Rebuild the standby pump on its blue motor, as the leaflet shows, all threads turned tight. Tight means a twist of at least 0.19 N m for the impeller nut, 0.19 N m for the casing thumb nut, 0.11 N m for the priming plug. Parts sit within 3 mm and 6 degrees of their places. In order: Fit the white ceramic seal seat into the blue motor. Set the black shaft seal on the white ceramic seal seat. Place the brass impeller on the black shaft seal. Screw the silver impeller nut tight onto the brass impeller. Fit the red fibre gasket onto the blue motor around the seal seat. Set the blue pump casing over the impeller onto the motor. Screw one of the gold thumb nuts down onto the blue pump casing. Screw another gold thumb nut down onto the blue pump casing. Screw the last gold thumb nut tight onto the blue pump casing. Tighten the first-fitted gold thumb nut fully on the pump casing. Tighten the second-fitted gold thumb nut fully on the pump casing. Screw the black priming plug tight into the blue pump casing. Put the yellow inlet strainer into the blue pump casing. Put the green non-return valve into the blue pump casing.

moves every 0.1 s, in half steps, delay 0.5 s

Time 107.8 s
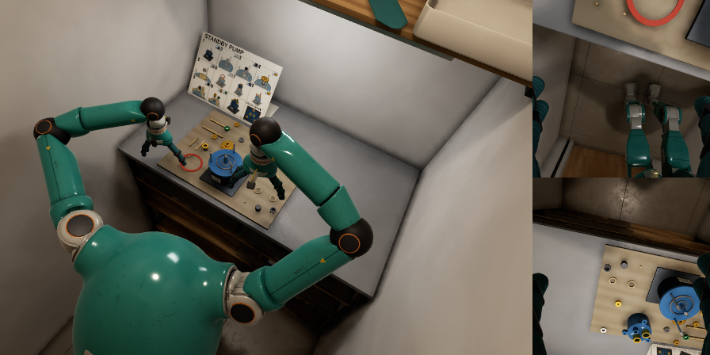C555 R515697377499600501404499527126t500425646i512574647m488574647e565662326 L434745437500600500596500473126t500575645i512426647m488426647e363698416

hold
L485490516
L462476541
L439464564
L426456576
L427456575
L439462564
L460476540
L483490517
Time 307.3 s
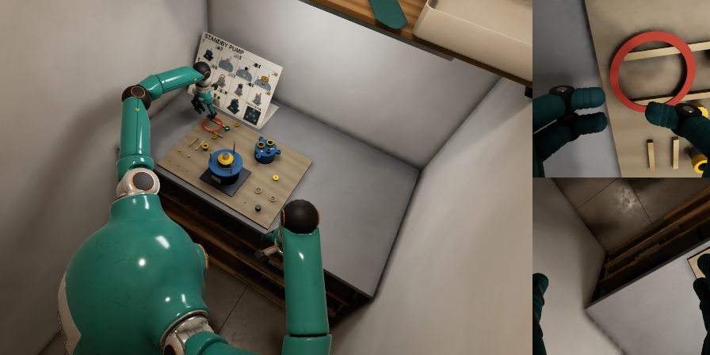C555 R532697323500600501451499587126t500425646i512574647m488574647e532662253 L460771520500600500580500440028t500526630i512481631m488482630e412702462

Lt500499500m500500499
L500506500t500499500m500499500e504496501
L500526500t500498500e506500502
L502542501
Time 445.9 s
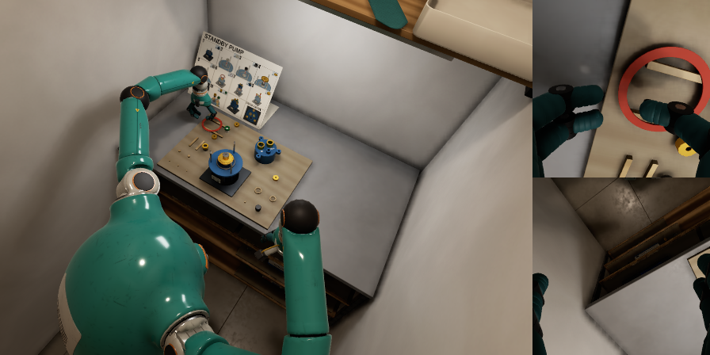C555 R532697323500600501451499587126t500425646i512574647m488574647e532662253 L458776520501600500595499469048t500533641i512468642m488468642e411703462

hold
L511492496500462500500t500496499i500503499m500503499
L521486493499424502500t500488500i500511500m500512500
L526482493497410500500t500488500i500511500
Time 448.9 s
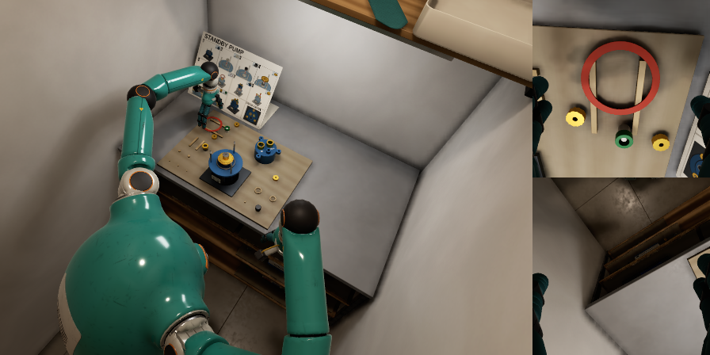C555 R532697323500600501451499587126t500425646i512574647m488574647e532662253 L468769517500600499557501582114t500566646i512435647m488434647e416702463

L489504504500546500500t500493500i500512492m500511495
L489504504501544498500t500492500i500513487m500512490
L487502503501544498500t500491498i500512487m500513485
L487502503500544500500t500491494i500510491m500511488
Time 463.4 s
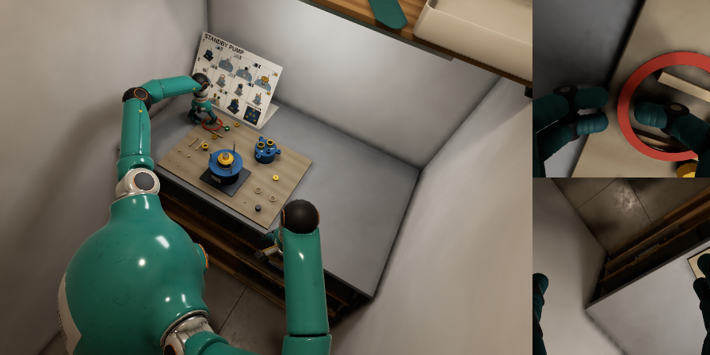C555 R532697323500600501451499587126t500425646i512574647m488574647e532662252 L458785519500600500598500481019t500519629i512482630m488482630e412705463

Lt500497500m500505500
Lt500496500i500505500m500505500
Lt500501500i500505500m500501500
Lt500501500i500501500
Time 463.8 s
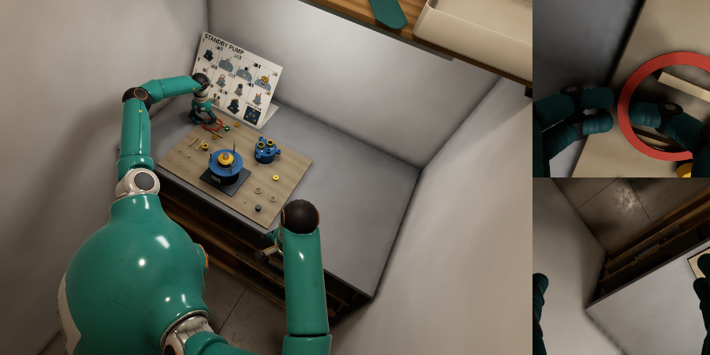C555 R532697323500600501451499587126t500425646i512574647m488574647e532662252 L458785519500600500598500481009t500514629i512487630m488488631e412705463

Lt500498498i500501498m500502498
L500498500t500496498i500501498m500503498
L500492500t500497499i500500499m500502499
L500482500i500501499
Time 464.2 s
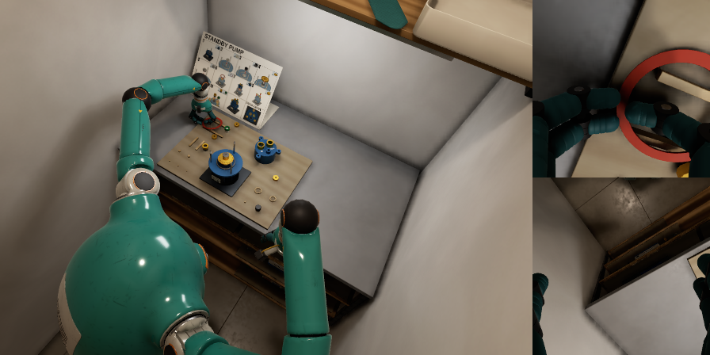C555 R532697323500600501451499587126t500425646i512574647m488574647e532662253 L458784519500600500598500481003t500512630i512492631m488492631e412705463

L500472500i500502499
L500466500
L500478500
Lt500498499m500502500
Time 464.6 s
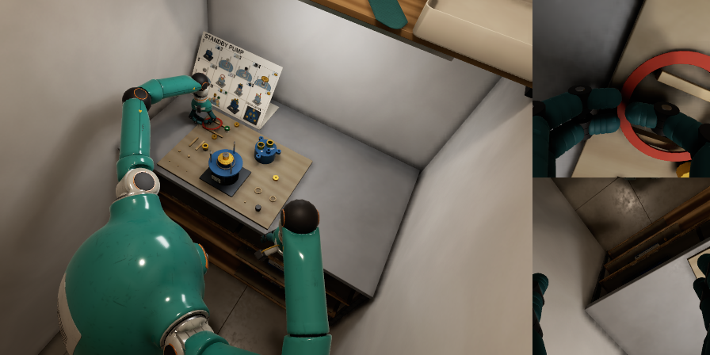C555 R532697323500600501451499587126t500425646i512574647m488574647e532662253 L458784519500600500598499481002t500511629i512492630m488492630e412704463

L500500500
hold
L500498497i500502499m500502499
L498494493498500493500t500497499
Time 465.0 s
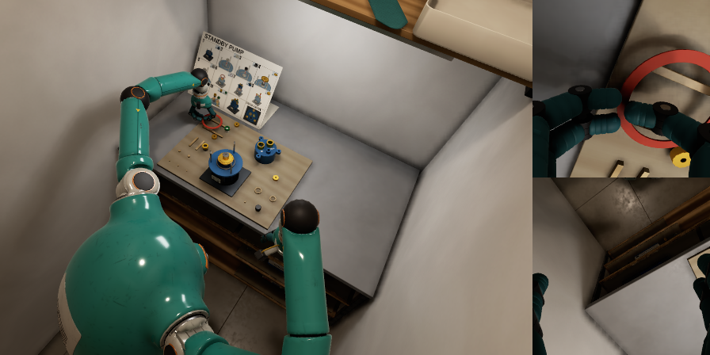C555 R532697323500600501451499587126t500425646i512574647m488574647e532662252 L458778519501600500598499481002t500511629i512492630m488492630e411703462

L496490489494500488500
L496492492
L498498496498500496500t500497498
L501500498
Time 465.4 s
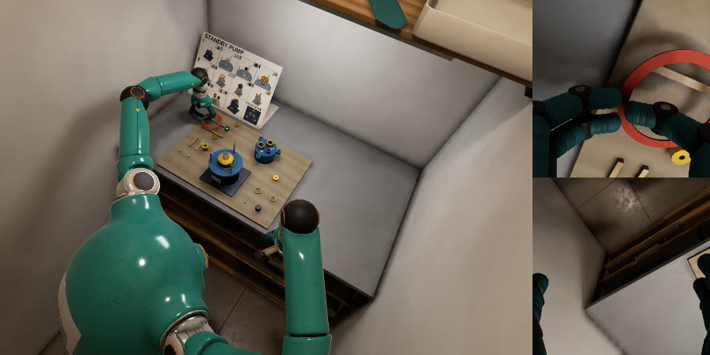C555 R532697323500600501451499587126t500425646i512574647m488574647e532662253 L458778519500600500598500481002t500511629i512492630m488493631e411703462

L500500500i500503499
L500502500501500498500
L499510502499500492500
L497518503498498486500
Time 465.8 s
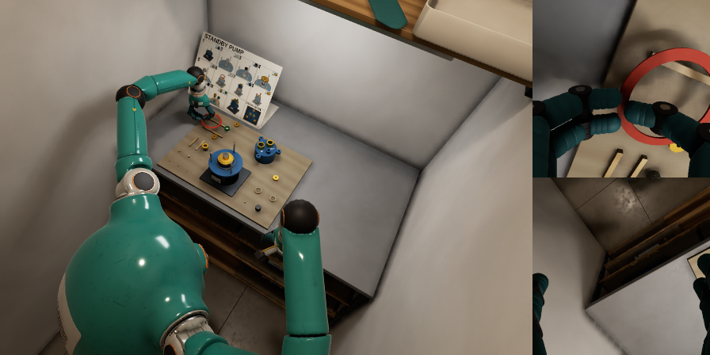C555 R532697323500600501451499587126t500425646i512574647m488574647e532662252 L457776517506600497598493481001t500511630i512492630m488493630e408701461

L499520502
L500520500500500497500
L501518498
L500514500
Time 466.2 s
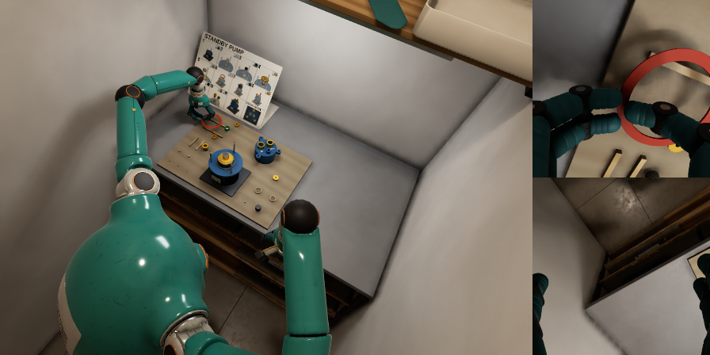C555 R532697323500600501451499587126t500425646i512574647m488574647e532662252 L457777517509600497598491481001t500511630i512493630m488493630e407701461

hold
L500502500
hold
hold
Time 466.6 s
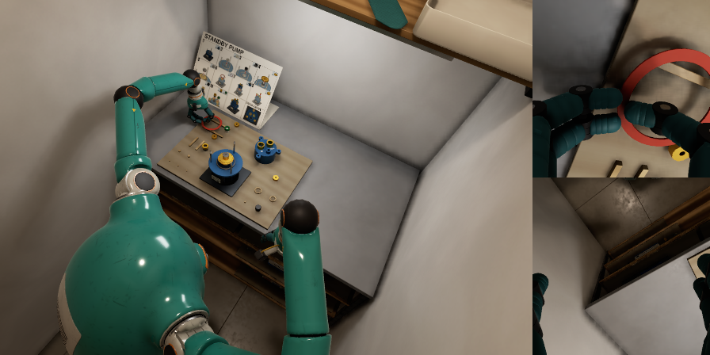C555 R532697323500600501451499587126t500425646i512574647m488574647e532662252 L457782517513599497597486482001t500511630i512493630m488493630e407702461

Lt500498498i500502499m500501500
Lt500499500i500501500
Lt500501500i500499500m500499500
Lt500503500i500497500m500497500
Lt500504500i500496500m500496500
Lt500505500i500494500m500494500
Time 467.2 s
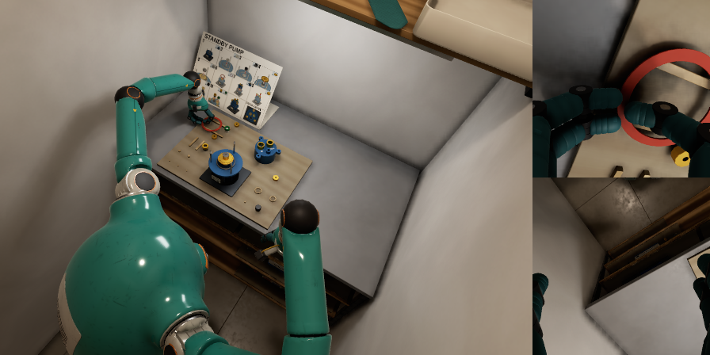C555 R532697323500600501451499587126t500425646i512574647m488574647e532662252 L457782517513599497597486482001t500511630i512493630m488493630e407702461

Lt500510501i500491500m500490500
Lt500510500i500492500m500492500
Lt500507499
Lt500500499
